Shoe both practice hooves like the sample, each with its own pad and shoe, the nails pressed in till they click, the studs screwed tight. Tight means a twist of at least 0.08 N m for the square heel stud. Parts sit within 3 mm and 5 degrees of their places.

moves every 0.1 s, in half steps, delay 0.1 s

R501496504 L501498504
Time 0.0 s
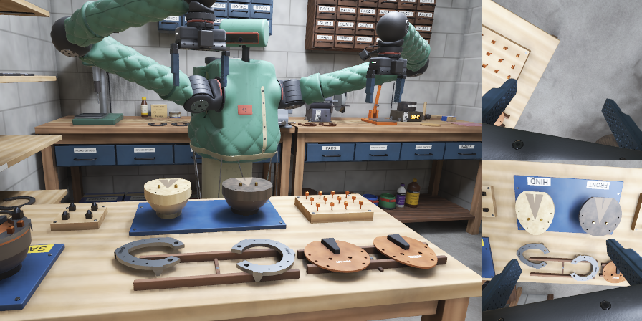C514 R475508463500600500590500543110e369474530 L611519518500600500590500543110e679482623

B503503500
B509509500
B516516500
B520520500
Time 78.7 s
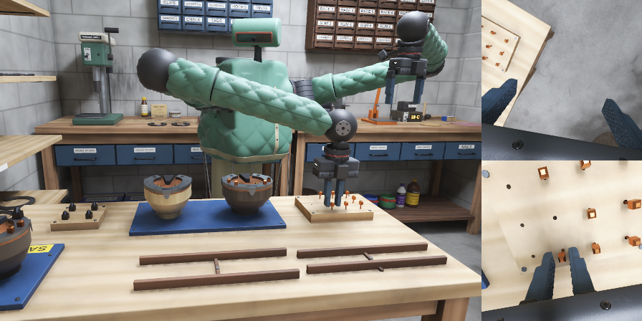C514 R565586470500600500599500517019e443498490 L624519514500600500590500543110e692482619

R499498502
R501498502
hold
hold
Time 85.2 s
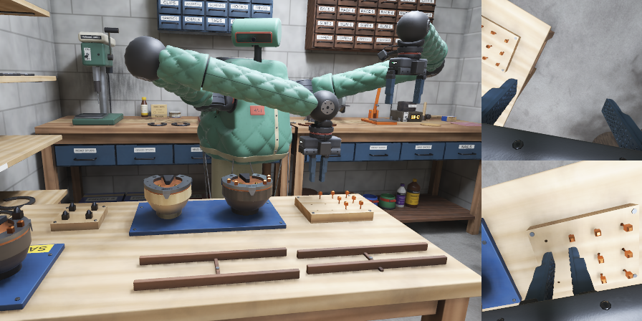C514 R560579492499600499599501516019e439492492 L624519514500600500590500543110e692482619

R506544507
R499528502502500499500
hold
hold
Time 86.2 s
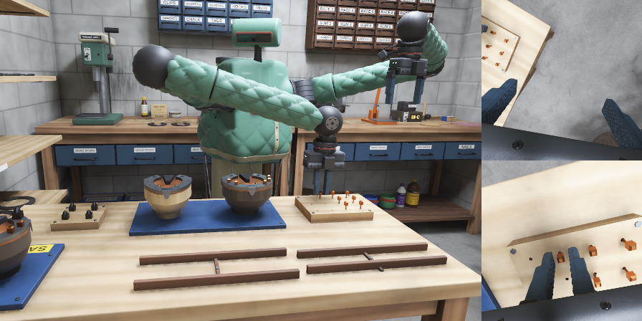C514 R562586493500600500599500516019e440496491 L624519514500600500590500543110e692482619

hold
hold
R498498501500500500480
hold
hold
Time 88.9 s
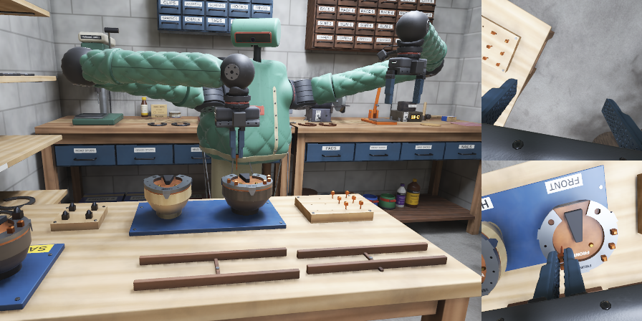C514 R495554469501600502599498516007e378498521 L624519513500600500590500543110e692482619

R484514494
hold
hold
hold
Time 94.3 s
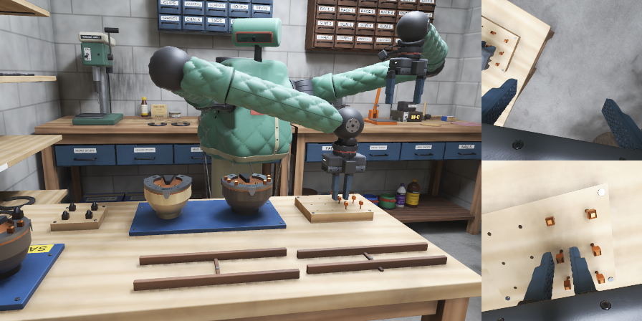C514 R574586483500600500599500516021e452497489 L624519514500600500590500543110e692482619

hold
R498498499
R496498499
hold
hold
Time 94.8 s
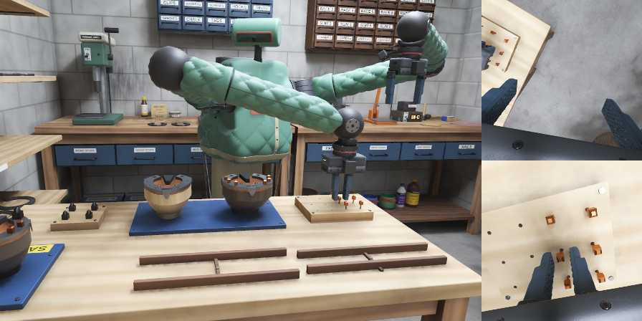C514 R573586483500600500599500516021e451497489 L624519514500600500590500543110e692482619

R498496501
hold
R498496501500500500478
hold
R499498502
hold
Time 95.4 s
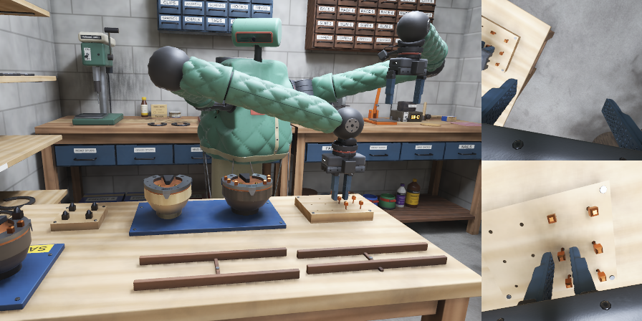C514 R573586483500600500599500516008e451497489 L624519514500600500590500543110e692482619

hold
hold
hold
hold
R498472501e511490501
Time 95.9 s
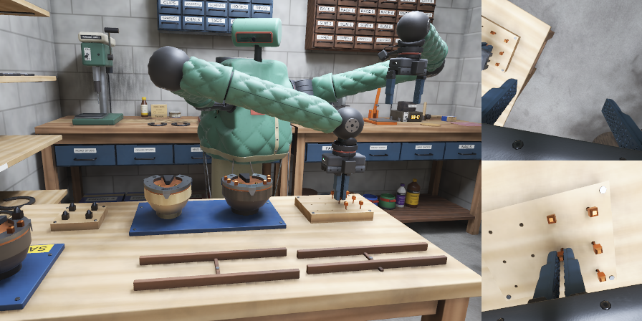C514 R573586483500600500599500516007e451497489 L624519514500600500590500543110e692482619

R496444501
R485420498
R465416493
R439428482
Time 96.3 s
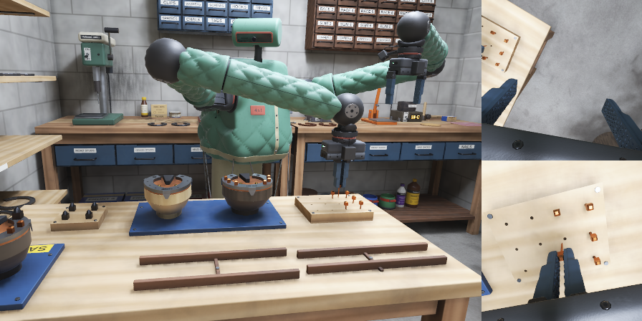C514 R570572482500600500599500516007e446490491 L624519514500600500590500543110e692482619

R416448474498500501500e432486516
R407460473
R402458472
R405462473
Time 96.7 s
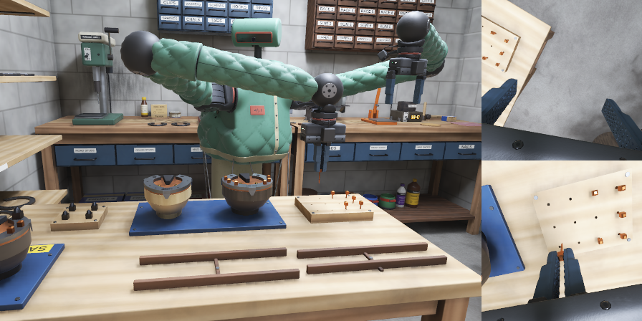C514 R551562476500600499599500516007e427487496 L624519514500600500590500543110e692482619

R407460473499500502500e428502523
R407460473e431498526
R405464475498500501500e429504529
R403476474498500501500e429516529
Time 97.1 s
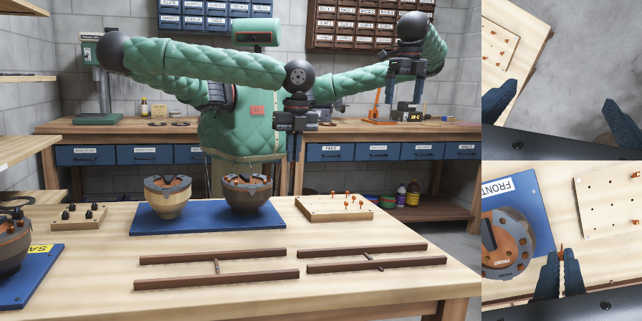C514 R530554470500600498599500516007e408487503 L624519513500600500590500543110e692482619

R402488472e432518530
R400494470499500502500e432520532
R401496472e438526530
R401498472e440526532
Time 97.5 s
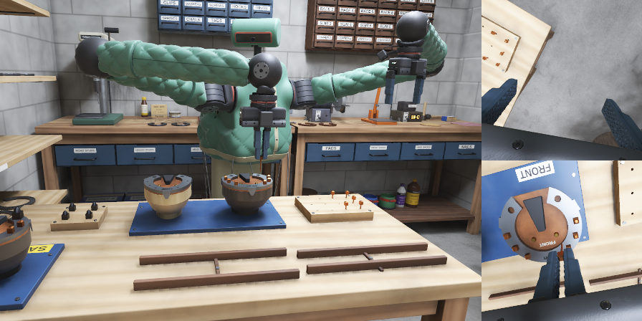C514 R509553464499600497599501516007e391492512 L624519513500600500590500543110e692482619

R401498472498500501500e445528532
R403496474e447526534
R401496472498500501500e450524535
R402498472
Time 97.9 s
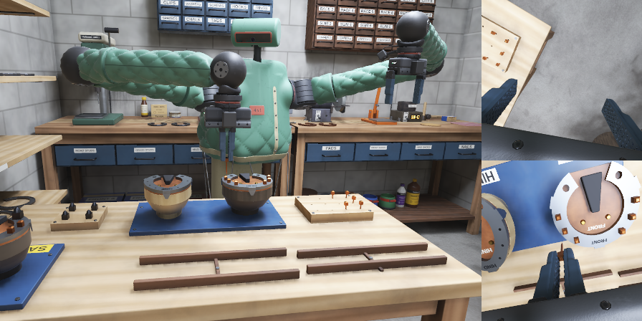C514 R487553457500600496599501516007e376497522 L624519513500600500590500543110e692482619

R405498473497500503500
R414500477
R423502478
R444510485
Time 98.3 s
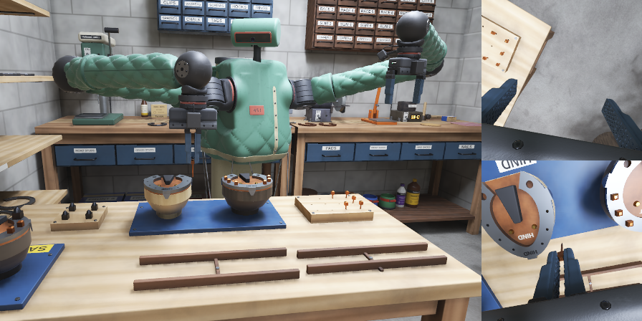C514 R467554451499600495599502516007e366504530 L624519513500600500590500543110e692482619

R464516492
R482510497
R496502501
Re510490491
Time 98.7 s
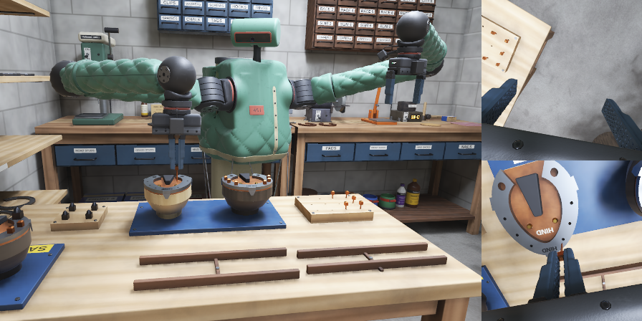C514 R462557450498600495599502516007e364506532 L624519513500600500590500543110e692482619

hold
hold
R501502504499500498500
R501510502
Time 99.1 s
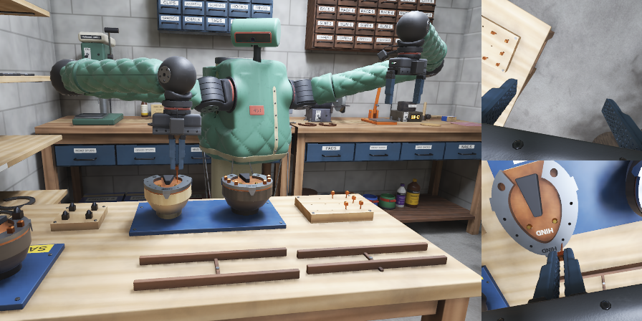C514 R462558450499600495599502516007e364505533 L624519513500600500590500543110e692482619

R501514502498500499500
R501514504
R501520504
R501526504
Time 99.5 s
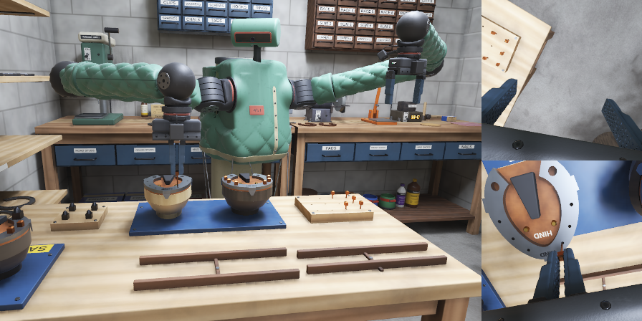C514 R462562450500600494599501516007e363507533 L624519513500600500590500543110e692482619

R501530502
R501530502
R499526502
R499524502
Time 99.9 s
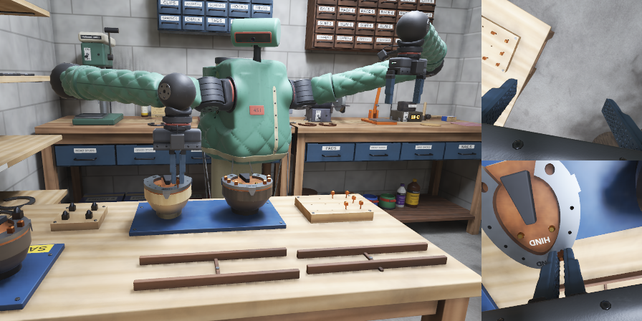C514 R463567450500600494599501516007e363508533 L624519514500600500590500543110e692482619

R499516502
R499508502
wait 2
R499502502
R499498502501500502512
hold
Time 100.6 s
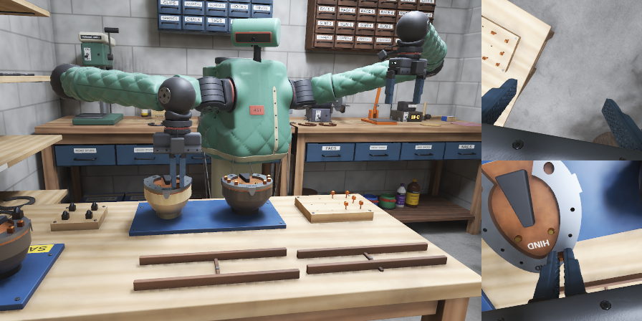C514 R463569450500600494599501516007e363508533 L624519513500600500590500543110e692483618

hold
R499496502500500500500
R501490504
R503470503
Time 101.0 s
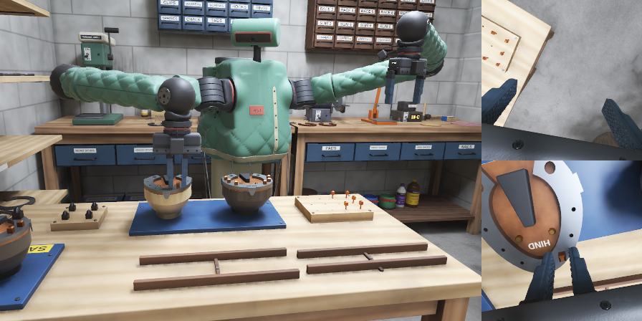C514 R462569450500600494599501516020e363509533 L624519513500600500590500543110e692482619

R514450504e516478485
R545452512e533468470
R578468519
R600484523502500499500
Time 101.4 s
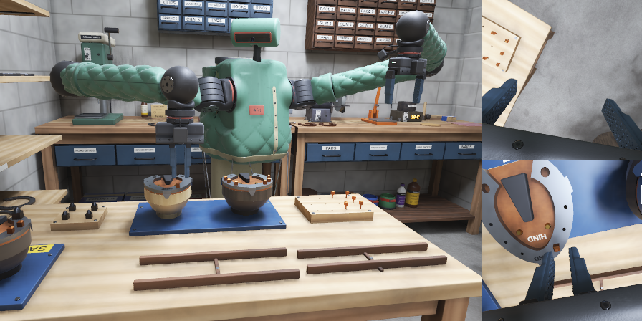C514 R469561451500600494599501516019e368503528 L624519514500600500590500543110e692482619

R605494524
R602498523502500499500e575470441
R603498525502500499500e579468442
R603496525e583474443
